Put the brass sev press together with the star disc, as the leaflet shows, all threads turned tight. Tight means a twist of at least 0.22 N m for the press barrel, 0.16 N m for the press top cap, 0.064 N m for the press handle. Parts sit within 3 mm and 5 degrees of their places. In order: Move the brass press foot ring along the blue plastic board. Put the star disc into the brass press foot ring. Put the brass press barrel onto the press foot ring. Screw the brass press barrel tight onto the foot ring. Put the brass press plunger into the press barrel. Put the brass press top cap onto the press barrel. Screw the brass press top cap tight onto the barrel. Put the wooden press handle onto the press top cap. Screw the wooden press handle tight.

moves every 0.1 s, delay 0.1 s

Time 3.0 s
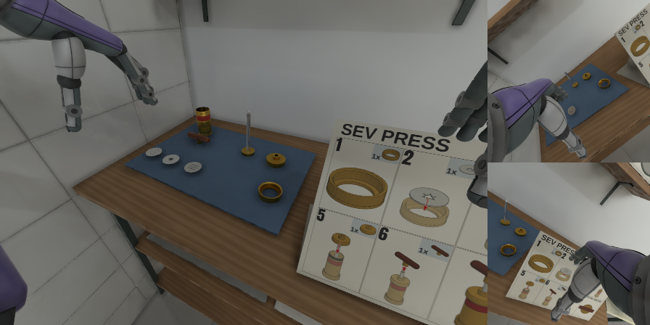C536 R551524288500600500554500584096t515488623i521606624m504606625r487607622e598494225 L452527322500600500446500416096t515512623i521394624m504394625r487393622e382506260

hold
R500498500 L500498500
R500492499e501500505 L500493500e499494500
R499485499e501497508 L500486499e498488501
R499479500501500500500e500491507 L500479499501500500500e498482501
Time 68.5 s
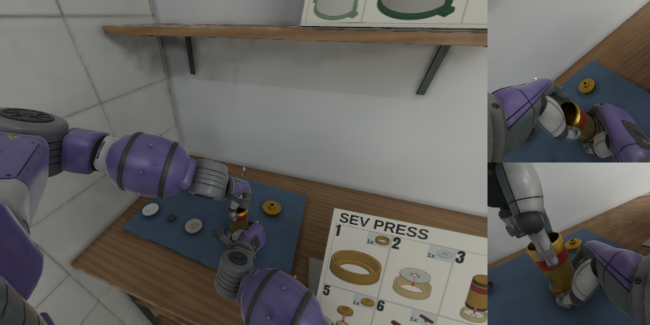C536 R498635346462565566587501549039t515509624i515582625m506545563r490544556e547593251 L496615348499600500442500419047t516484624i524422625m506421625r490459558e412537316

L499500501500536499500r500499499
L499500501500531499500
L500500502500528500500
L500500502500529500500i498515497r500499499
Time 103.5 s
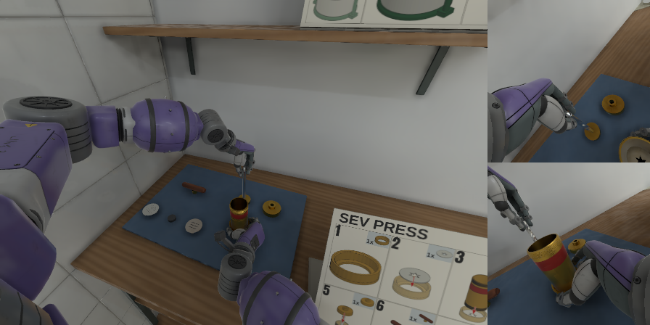C536 R497636350459556572587500549039t515510624i515585625m507545562r490543555e544594250 L500604380500600500431500427006t515468625i524444626m506448626r490460566e423536322

Lt500495499i500502499m500502499
Lt501490498i499503498m500505498r500500498
Lt501489497i499503498r500500497
L500497500t501490497i499505498m500505498
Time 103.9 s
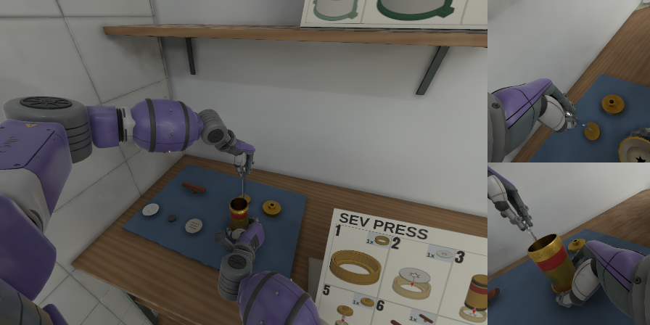C536 R497636350459556572587500549039t515510624i515585625m507545562r490543555e544594250 L500604380500600500431500427003t515465625i524445626m506450625r490459564e423536322

L500492500i499507498r500500497
L500482500r500500497
L500472500t501491497i498508497e496488498
L500461499501500500500t501489497r500500497
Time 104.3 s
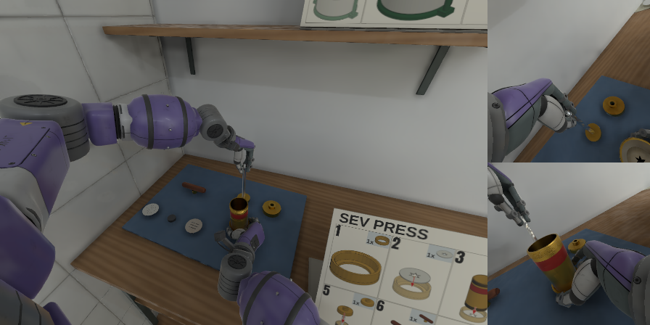C536 R497636350459556572587500549039t515510624i515585625m507545562r490543555e544594250 L500598380501600500432500427002t515465624i525445626m507451625r490459560e422534322

L500450496t501488496i497508496m499504498
L498446488i497508497r500499497
L496451474500500500500
L494463461i498509497m500503499
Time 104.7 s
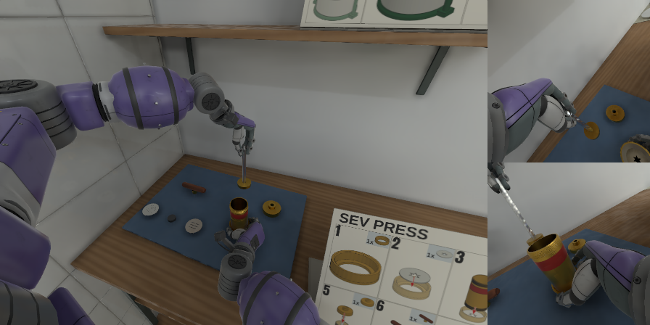C536 R497636350459556572587500549040t515510624i515585625m507545562r490543555e544594250 L499577374501600501432501427001t515464624i524444626m506452624r490459557e417529319

Rt500527496i502472496 L493477451500500499500i498510496m500502499r500499499
L493490452500500499500
L494499459
L496504472
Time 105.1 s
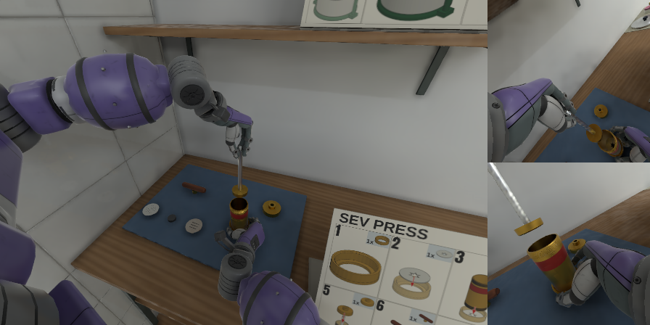C536 R497636350459556572587500549039t515510625i515585625m507545562r490543555e544594250 L496571356502600502432503427000t515464624i524444626m506452624r490458556e408529312

L498506484
L499506494
L500504498
L501502499m500501500r500499499
